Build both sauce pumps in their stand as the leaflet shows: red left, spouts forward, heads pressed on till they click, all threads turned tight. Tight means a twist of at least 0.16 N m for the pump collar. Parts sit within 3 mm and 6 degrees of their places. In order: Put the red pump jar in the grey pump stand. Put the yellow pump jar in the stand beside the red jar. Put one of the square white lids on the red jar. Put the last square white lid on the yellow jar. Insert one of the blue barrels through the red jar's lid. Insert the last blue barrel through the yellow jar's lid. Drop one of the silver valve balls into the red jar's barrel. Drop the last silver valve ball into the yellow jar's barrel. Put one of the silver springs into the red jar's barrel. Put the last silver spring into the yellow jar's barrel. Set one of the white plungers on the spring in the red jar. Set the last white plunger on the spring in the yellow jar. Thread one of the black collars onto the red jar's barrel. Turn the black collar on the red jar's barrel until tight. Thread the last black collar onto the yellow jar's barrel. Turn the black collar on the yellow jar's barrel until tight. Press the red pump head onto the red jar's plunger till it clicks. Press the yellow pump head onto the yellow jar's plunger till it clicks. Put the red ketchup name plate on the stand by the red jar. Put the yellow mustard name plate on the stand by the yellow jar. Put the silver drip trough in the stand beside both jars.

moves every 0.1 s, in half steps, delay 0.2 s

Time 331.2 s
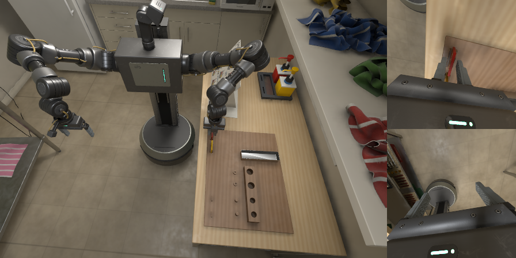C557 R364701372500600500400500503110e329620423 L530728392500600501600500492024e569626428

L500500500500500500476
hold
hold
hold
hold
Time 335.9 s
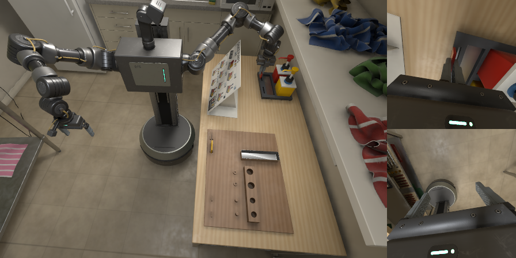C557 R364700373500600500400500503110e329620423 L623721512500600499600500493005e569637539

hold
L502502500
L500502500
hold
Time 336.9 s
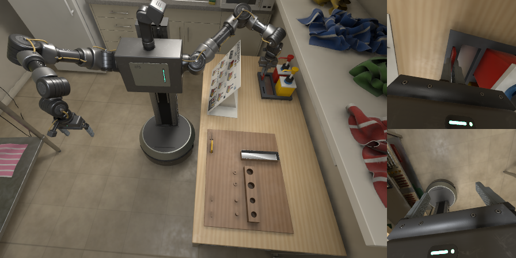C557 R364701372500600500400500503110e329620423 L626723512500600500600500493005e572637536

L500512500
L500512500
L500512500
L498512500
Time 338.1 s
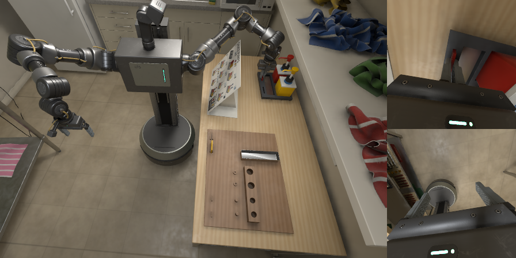C557 R364701372500600500400500503110e329620423 L626729511500600500600500493005e573640536

hold
hold
hold
hold
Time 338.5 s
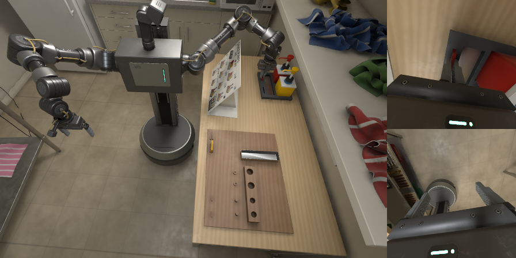C557 R364701372500600500400500503110e329620423 L626729511500600500600500493005e573640536

L500500500500500500515
hold
hold
hold
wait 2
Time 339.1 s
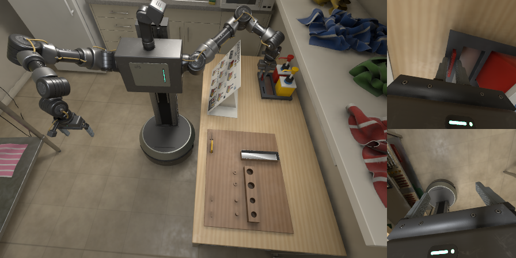C557 R364701372500600500400500503110e329620423 L626729511500600500600500493020e573640536

L500496500
L500484500
L498472500
L492462501
L484460502e480466498
L474458501e473472509
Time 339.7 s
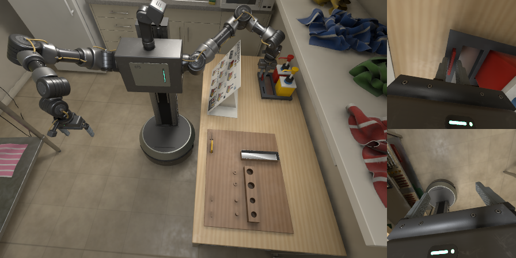C557 R364701372500600500400500503110e329620423 L626726511500600500600500493020e572639536

L465462496500500500504e477506529
L461472474e487522530
L460482450e495510511
L453490423e498480486
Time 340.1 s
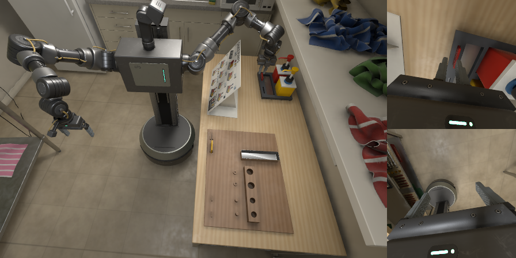C557 R364701372500600500400500503110e329620423 L622718511500600500600500493021e568635538

L445492406e499460472
L438494399e504458465
L438494399
L440494398
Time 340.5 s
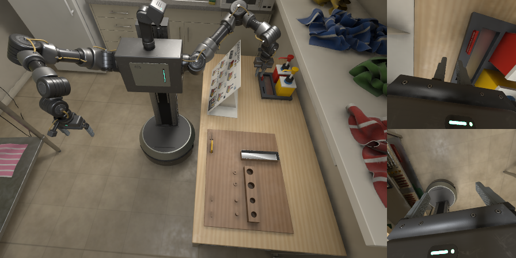C557 R364700372500600500400500503110e329620423 L613716498500600501600500493024e567633537

L442494402
L447496412
L455496425
L467498445
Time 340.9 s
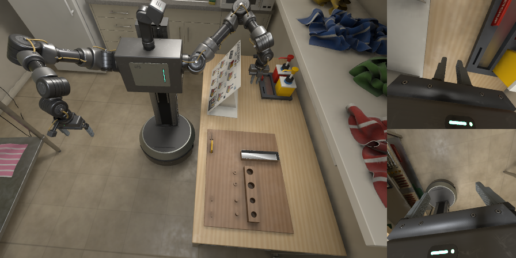C557 R364701372500600500400500503110e329620423 L600714477501600501600499493024e572629528

L478498464
L490500483
hold
hold
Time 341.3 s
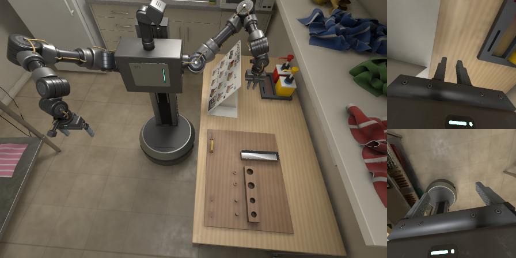C557 R364701372500600500400500503110e329620423 L594714468500600501600500493024e575628524

hold
B500500494
B500500479
R498500500 L498500498 B500500462
B500500454
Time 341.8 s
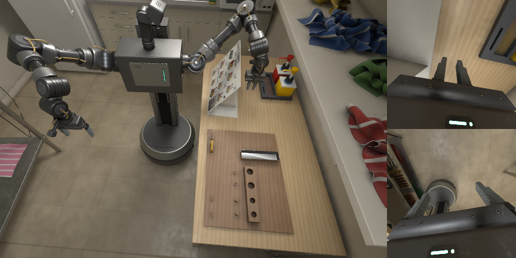C557 R364701373500600500400500503110e329620424 L594714466500600500600500492024e575628523

B500500459
B500500475
hold
L505502503
